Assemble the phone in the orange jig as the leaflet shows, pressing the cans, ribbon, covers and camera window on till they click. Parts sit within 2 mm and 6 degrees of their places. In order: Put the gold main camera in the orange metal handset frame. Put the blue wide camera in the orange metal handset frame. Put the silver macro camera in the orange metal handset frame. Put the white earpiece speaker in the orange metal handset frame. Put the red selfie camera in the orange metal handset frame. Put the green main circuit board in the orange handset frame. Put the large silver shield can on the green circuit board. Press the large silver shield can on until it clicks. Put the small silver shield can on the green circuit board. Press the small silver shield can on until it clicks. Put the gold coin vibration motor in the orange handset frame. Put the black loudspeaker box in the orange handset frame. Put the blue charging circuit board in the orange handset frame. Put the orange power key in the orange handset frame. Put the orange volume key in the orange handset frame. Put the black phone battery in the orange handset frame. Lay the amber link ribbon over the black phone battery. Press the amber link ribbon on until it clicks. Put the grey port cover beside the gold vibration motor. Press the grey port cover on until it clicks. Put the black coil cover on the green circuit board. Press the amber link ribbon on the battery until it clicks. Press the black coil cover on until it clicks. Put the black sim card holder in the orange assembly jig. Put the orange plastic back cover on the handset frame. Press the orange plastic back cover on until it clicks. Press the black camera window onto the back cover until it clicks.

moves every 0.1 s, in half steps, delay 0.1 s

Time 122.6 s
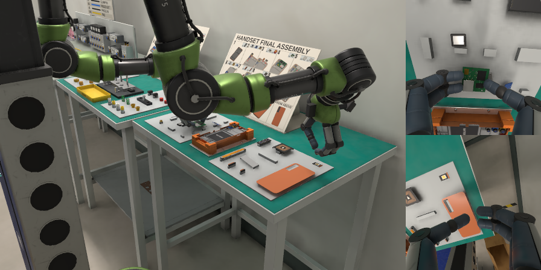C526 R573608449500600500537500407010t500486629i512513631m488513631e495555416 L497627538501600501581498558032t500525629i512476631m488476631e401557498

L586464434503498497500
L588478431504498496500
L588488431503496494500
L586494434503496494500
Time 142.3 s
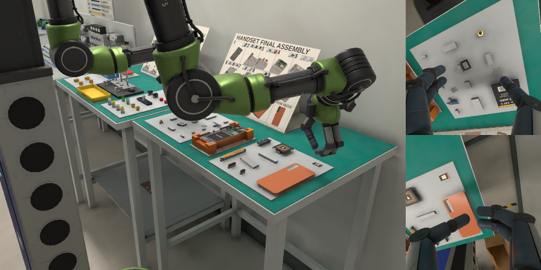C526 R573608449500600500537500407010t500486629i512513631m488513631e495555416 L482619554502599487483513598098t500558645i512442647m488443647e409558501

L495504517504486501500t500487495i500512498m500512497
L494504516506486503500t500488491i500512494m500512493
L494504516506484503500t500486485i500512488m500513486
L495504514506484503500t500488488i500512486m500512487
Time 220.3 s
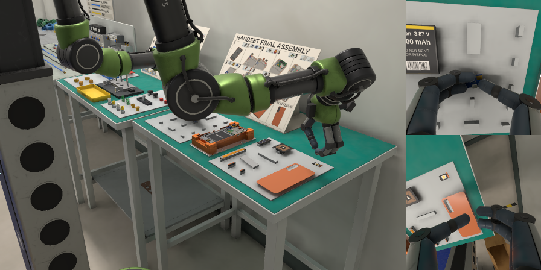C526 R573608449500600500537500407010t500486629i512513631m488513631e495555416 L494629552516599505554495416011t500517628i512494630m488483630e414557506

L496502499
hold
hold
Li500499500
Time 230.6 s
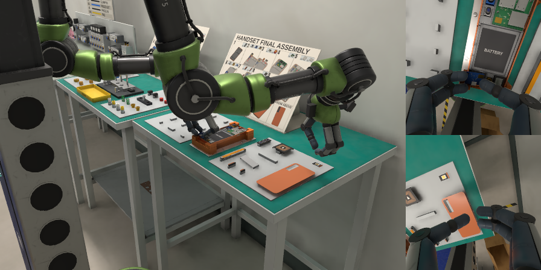C526 R573608449500600500537500407010t500486629i512513631m488513631e495555416 L500623506503599514570508429017t500518629i512482631m488485631e400557500

L499500499
hold
hold
hold
L499498499
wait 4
L499498499
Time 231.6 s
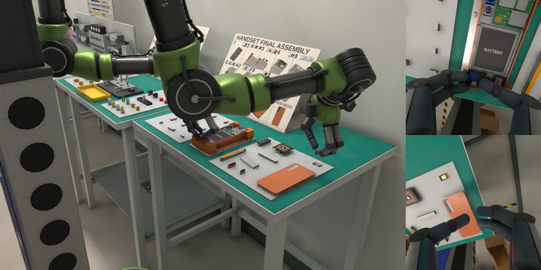C526 R573608449500600500537500407010t500486629i512513631m488513631e495555416 L500623506504599514570507429017t500518629i512482631m488485631e400557500

hold
Lt500499500i500503498m500499500
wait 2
L499500501
hold
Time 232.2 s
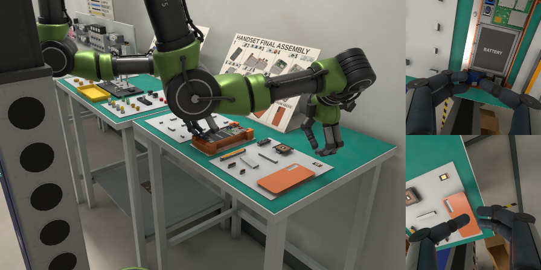C526 R573608449500600500537500407010t500486629i512513631m488513631e495555416 L500623505504599514570507429018t500519630i512483630m488484630e400557500

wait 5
L496500499
hold
hold
hold
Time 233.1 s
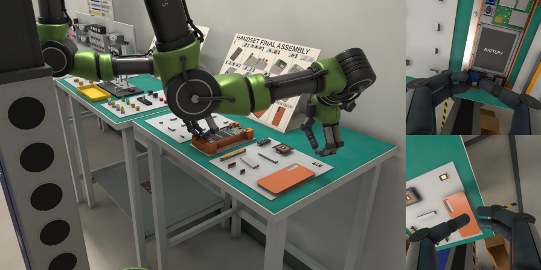C526 R573608449500600500537500407010t500486629i512513631m488513631e495555416 L500623506504599514570507429018t500519630i512483630m488484630e400557500

L499498499
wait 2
L500498500
hold
L500498500
Lt500497499i500502500
hold
Lm500501500
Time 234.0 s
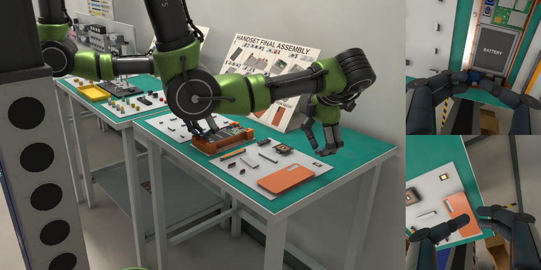C526 R573608449500600500537500407010t500486629i512513631m488513631e495555416 L500623505504599514570507429018t500518630i512483630m488484630e400557500

hold
hold
hold
L497500500
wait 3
L496500499
hold
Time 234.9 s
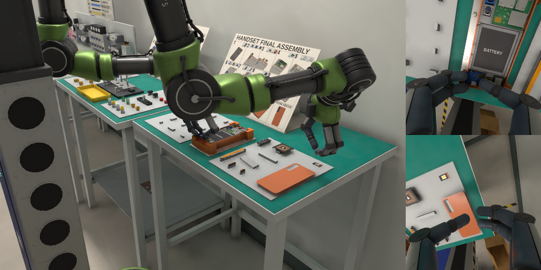C526 R573608449500600500537500407010t500486629i512513631m488513631e495555416 L500623505504599514570507429017t500518630i512482631m488485631e400557500

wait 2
Lt500499499i500501499
Lt500500499i500501500
Lt500502500i500498500m500498500
Lt500503500i500497500m500497500
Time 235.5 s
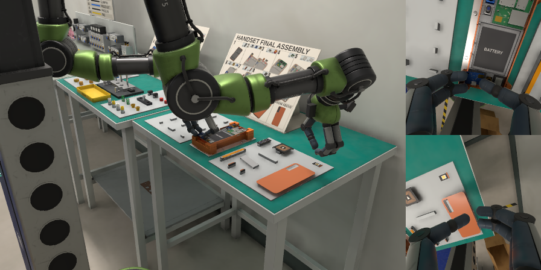C526 R573608449500600500537500407010t500486629i512513631m488513631e495555416 L500623505504599514570507429018t500518629i512482631m488485631e400557500

Lt500504500i500495500m500495500
Lt500503500i500498500
Lm500497500
hold
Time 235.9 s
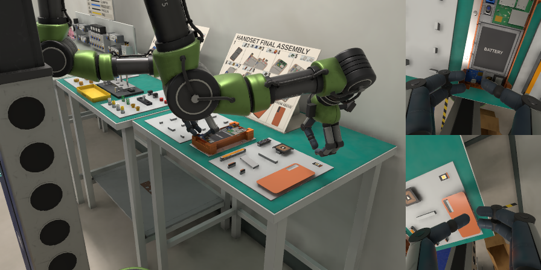C526 R573608449500600500537500407010t500486629i512513631m488513631e495555416 L500623505504599514570507429024t500521629i512479631m488481631e400557500

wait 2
L497492506499506501500
L499482513499512501500t500504500i500496500m500496500
L500468524499524504500t500508500i500492500m500492500
L499458534500534506500t500504500i500496499m500496500
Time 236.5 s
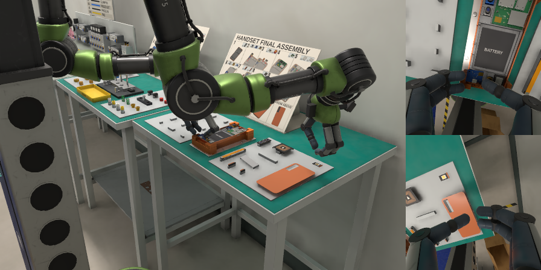C526 R573608449500600500537500407010t500486629i512513631m488513631e495555416 L500622506504599513568507427027t500523629i512478631m488479631e401557500

L500460543500542508500t500509502i500491502m500490502
L500468548500544508500t500503500i500496500m500496500
L501480549502546510500t500511508i500489508m500489508
L500490551502548510500t500507508i500495505m500495505
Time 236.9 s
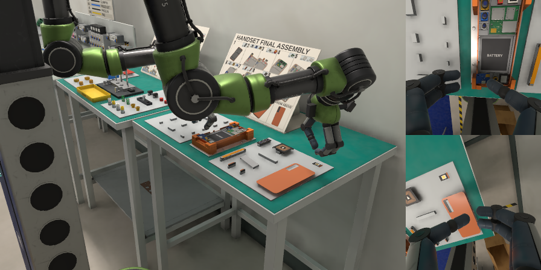C526 R573608449500600500537500407010t500486629i512513631m488513631e495555416 L500617512503599513553509416042t500530630i512471632m488471632e406558500

L501496549502548510500t500509509i500491509m500491509
L500498551502548510500i500496504m500496504
L501498549503546508500t500510507i500489508m500489508
L500500545503544508500t500503504i500496505m500496505
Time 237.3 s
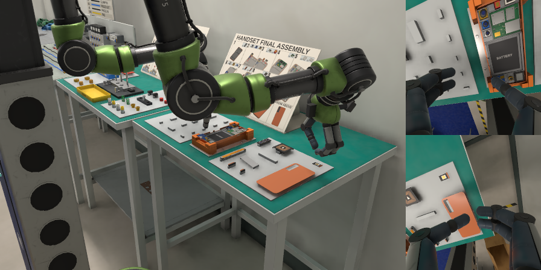C526 R573608449500600500537500407010t500486629i512513631m488513631e495555416 L500615521501599513524513404064t500541640i512460641m488460640e414558503

L499500537505534507500t500510504i500491504m500491504
L499500526503524505500t500515502i500486502m500486502
L498500514503514503500t500522501i500480501m500478501
Lt500520501i500477501m500477501
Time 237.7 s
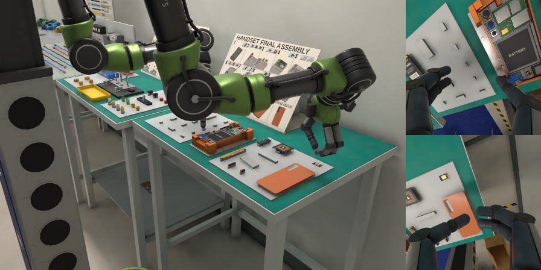C526 R573608449500600500537500407010t500486629i512513631m488513631e495555416 L501615528500599515502515401086t500552645i512450646m488450646e420557505

Lt500512501m500485500
Lt500508500i500491500m500492500
hold
Lt500503499
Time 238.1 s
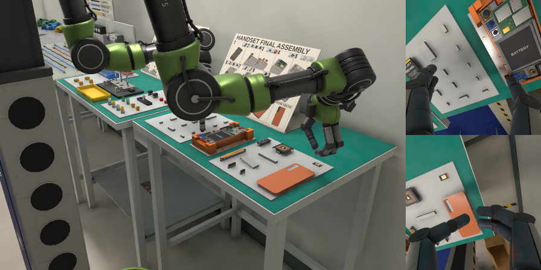C526 R573608449500600500537500407010t500486629i512513631m488513631e495555416 L501615529500599516499516401126t500573646i512426647m488426647e420557506

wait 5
L497504500
L494510500
L494512500
L497510500
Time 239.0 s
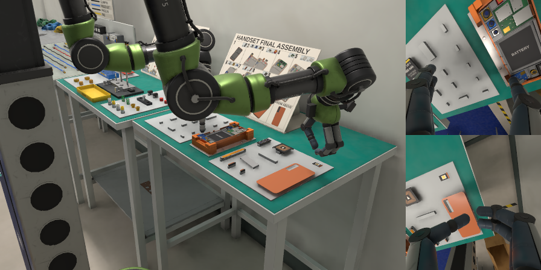C526 R573608449500600500537500407010t500486629i512513631m488513631e495555416 L500616529500599516499516401126t500575645i512426647m488425647e420557505

hold
hold
L497500500
hold
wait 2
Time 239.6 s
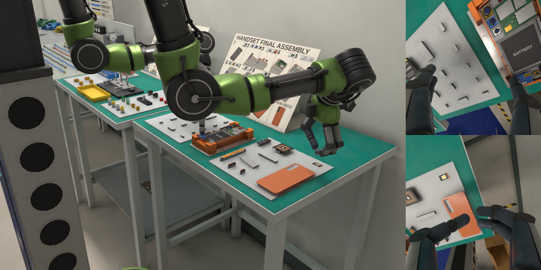C526 R573608449500600500537500407010t500486629i512513631m488513631e495555416 L500617529500599516499516401126t500575645i512426647m488426647e420557505

L499500499
hold
L500500497
hold
L500500497
L500500497
L500500497t500499501
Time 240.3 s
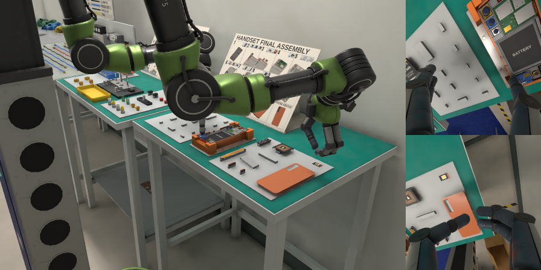C526 R573608449500600500537500407010t500486629i512513631m488513631e495555416 L500617529500599516499516401126t500575645i512426647m488426647e420557505

L500500497
L500500497
hold
L499498499
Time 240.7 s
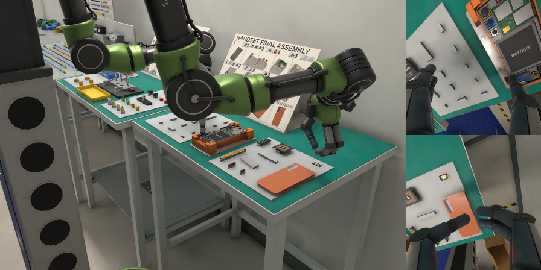C526 R573608449500600500537500407010t500486629i512513631m488513631e495555416 L501617528500599516499516401126t500575646i512426647m488426647e420557505

L499494499t500500499
L499490499
L494482500t500501499
L489476501
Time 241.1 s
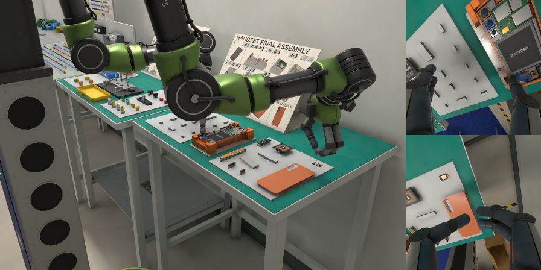C526 R573608449500600500537500407010t500486629i512513631m488513631e495555416 L501617528500599516499516401126t500574646i512426647m488426647e420557505

L483474501
L477476501
L483482501
L489490501
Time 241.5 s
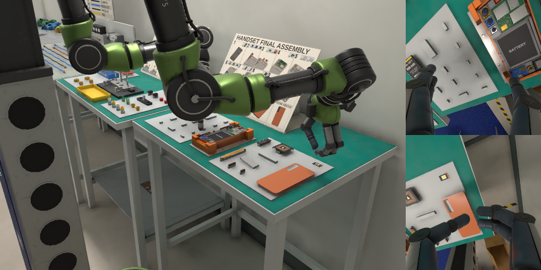C526 R573608449500600500537500407010t500486629i512513631m488513631e495555416 L499613528500599516499516401126t500575645i512426647m488426647e419557505

hold
hold
hold
L487502494
L472508489
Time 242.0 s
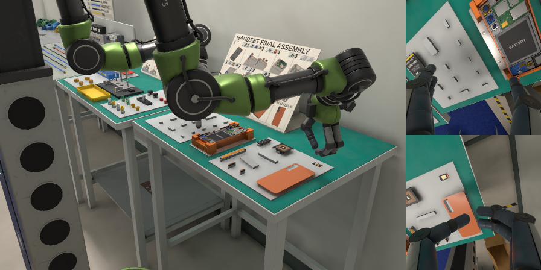C526 R573608449500600500537500407010t500486629i512513631m488513631e495555416 L498612528500599516499516401126t500575645i512426647m488426647e418557504

L449522479
L435534471
L436540472
L449536479
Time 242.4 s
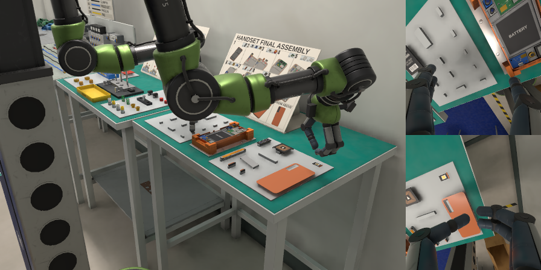C526 R573608449500600500537500407010t500486629i512513631m488513631e495555416 L491615525500599516499516401126t500575645i512426647m488426647e411558502

L470526489
hold
hold
hold
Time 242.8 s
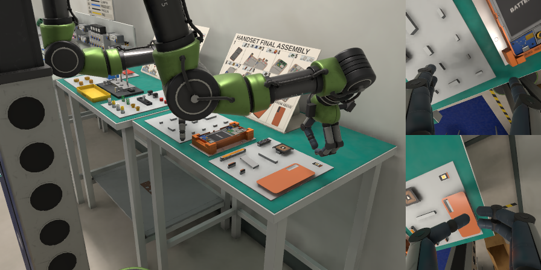C526 R573608449500600500537500407010t500486629i512513631m488513631e495555416 L485620523500599516499516401126t500575645i512426647m488426647e405558499

hold
hold
L500488497500494500500
L503478497500486500500
L510472495500470500500
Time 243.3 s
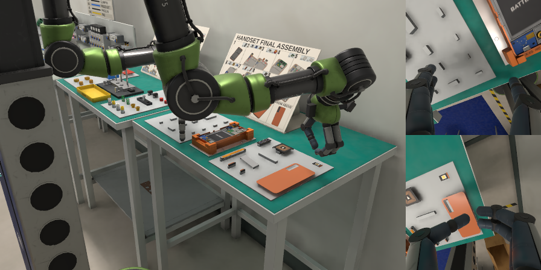C526 R573608449500600500537500407010t500486629i512513631m488513631e495555416 L485620523500599516500516401126t500575645i512426647m488426647e405558499

L514472496500458500500
L520478496500448500500
L521488497500444500500
L521496497500442500500
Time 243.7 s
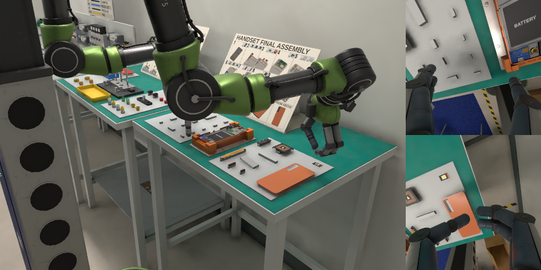C526 R573608449500600500537500407010t500486629i512513631m488513631e495555416 L487615522496599516521516403126t500575645i512426647m488426647e405558499

L520502499500444500500
L516506501499456499500
L510506501500468497500
hold
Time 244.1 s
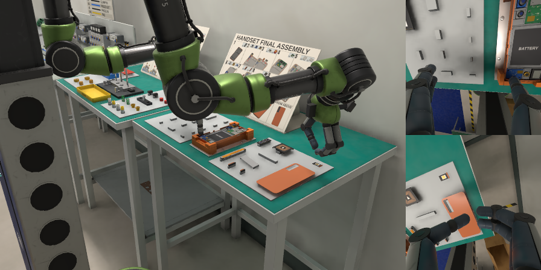C526 R573608449500600500537500407010t500486629i512513631m488513631e495555416 L491615522491599513550516415126t500575645i512426647m488426647e406558500

hold
L499500499500498500500
hold
hold
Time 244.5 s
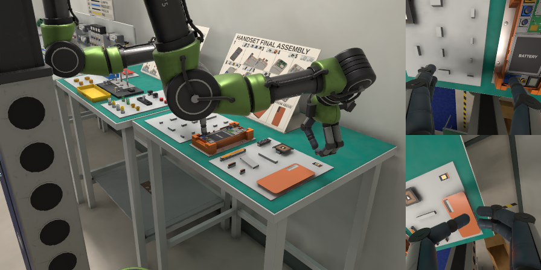C526 R573608449500600500537500407010t500486629i512513631m488513631e495555416 L491616522491599513556516419126t500575645i512426647m488426647e405558500

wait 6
L496504502
L496510502501498499500
L494512500
L494510500
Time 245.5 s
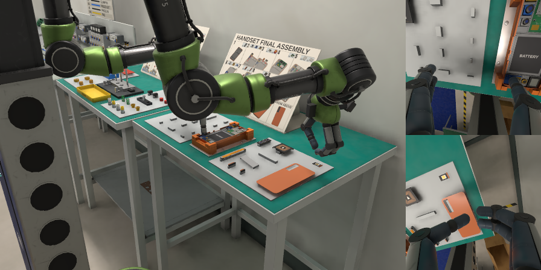C526 R573608449500600500537500407010t500486629i512513631m488513631e495555416 L491616522491599513556516419126t500575645i512426647m488426647e405558500

L497506500
hold
hold
hold
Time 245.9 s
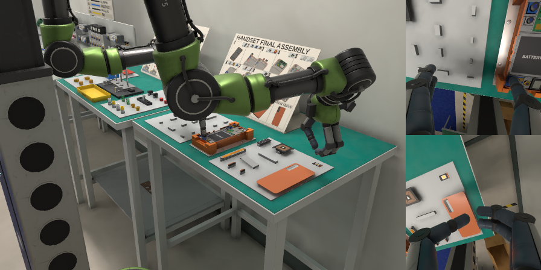C526 R573608449500600500537500407010t500486629i512513631m488513631e495555416 L491618522491599513557516419126t500575645i512426647m488426647e405558499

hold
Lt500499501
hold
hold
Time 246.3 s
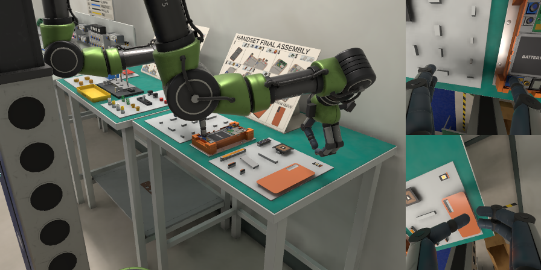C526 R573608449500600500537500407010t500486629i512513631m488513631e495555416 L491618522491599513557516419126t500575645i512426647m488426647e405558499

L499500499
hold
L500500497
hold
L500502497
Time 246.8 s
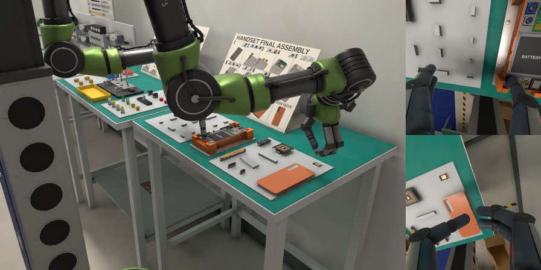C526 R573608449500600500537500407010t500486629i512513631m488513631e495555416 L491618522491599513557516419126t500575646i512426647m488426647e405558499

hold
L499502499
L497502500
L497502500
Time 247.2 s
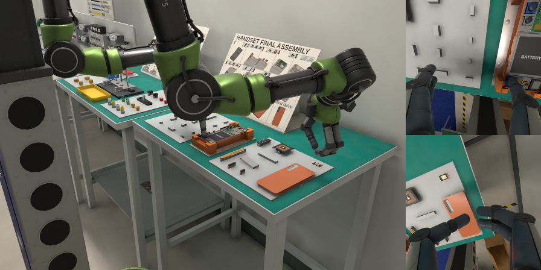C526 R573608449500600500537500407010t500486629i512513631m488513631e495555416 L491619522491599513557516419126t500575646i512426647m488426647e405558500

Lt500501500
Lt500501499
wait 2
L499494499
L498488496
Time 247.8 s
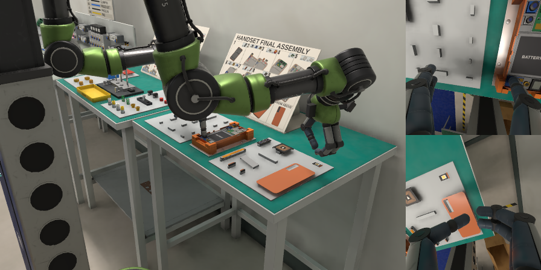C526 R573608449500600500537500407010t500486629i512513631m488513631e495555416 L491619522491599513557516419126t500575645i512426647m488426647e405558499

L489484488
L479484476
L461496460
L446508449
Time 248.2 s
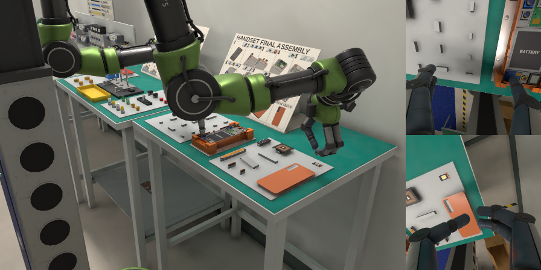C526 R573609449500600500537500407010t500486629i512513631m488513631e495555416 L490617520491599513557516419126t500576645i512426647m488426647e403557499

L445518451
L457520461
L475514477
hold
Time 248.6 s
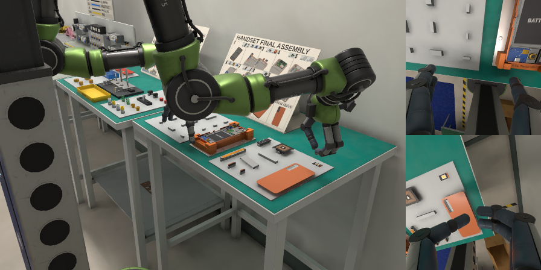C526 R573608449500600500537500407010t500486629i512513631m488513631e495555416 L482619512491599513557516419126t500576645i512426647m488426647e394556497

L494502497
hold
hold
hold
R485504502500498500500 L500490508
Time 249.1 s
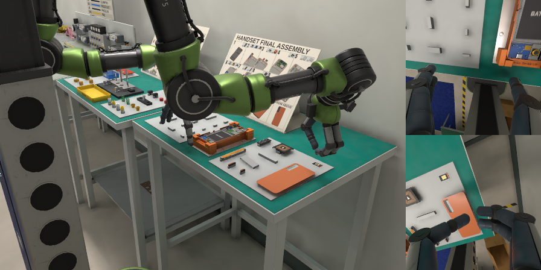C526 R573608449500600500537500407010t500486629i512513631m488513631e495555416 L481620511491599513557516419126t500576645i512426647m488426647e392556497

R469510507500496500500 L504480520499500499500t500495501i500505500m500505500
R440522516500492500500 L509472541497500497500t500487501i500512500m500512500
R415532523500488500500 L513470560496500496500i500511499
R392540527500486500500 L514476577493498496500t500489499i500509499m500510499
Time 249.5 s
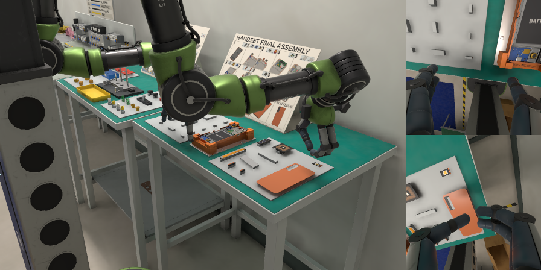C526 R569610451500600500539500408010t500486629i512513631m488513631e492556416 L481617514492599512557515419122t500570646i512431648m488431648e393556496

R383542529500484500500 L516484584493498496500t500490499i500510499m500510499
R378544531500484500500 L515490588493498496500t500490500i500511500m500511500
R380544532500484500500 L516492590496498496500t500488500i500512500m500511500
R384544531501484501500 L516494590496498496500t500488499i500512499m500512499
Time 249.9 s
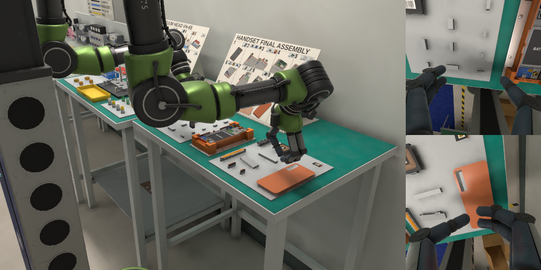C526 R551617456500600499547499412010t500486629i512513631m488513631e477558413 L484614527494600508558510419094t500556646i512445647m488445647e401557497

R390542527501486501500 L518494588496498496500t500489495i500512494m500511495
R411534522501488501500 L518494588494498495500t500488489i500512489m500512490
R436524515 L518492588494500495500t500494493i500506493m500506493
R464512508 L516492587494500495500t500495493i500504493m500504493
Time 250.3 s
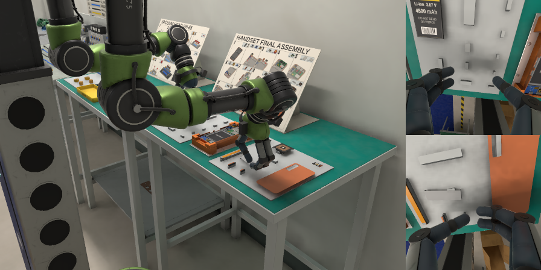C526 R532624461500600499554500416010t500486629i512513631m488513631e466557408 L488613542497600504559505420064t500541641i512461641m488460642e410558502

L516494581496498496500t500498498i500500499m500499500
L512494564497498497500t500495499i500504499m500503500
R497500500500498500500 L508496545t500498496i500502497m500503496
L503496524499500499500t500497499i500503499m500504499
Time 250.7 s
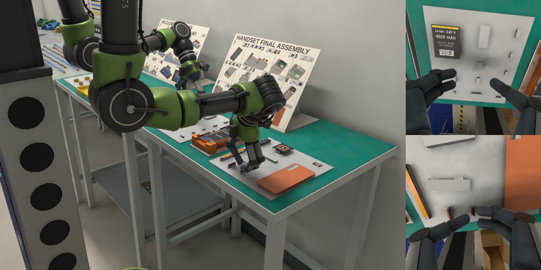C526 R528626462500600500556500417010t500486629i512513631m488513631e463557406 L491613556499600501560501420055t500536635i512464636m488463638e418557510

Lt500494498i500505499m500505499
Lt500500499i500500499m500499500
Lt500498499i500502499m500502499
Lt500496498i500503499m500503498
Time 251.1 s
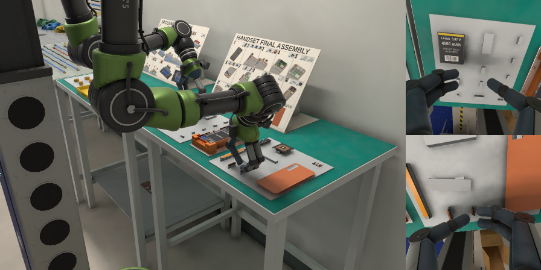C526 R528626462500600500556500417010t500486629i512513631m488513631e463557406 L491612559500600500560500420046t500532633i512468635m488468636e420556512

Lt500502500i500498500m500498500
Lt500504499i500497499m500498498
Lt500505500
hold
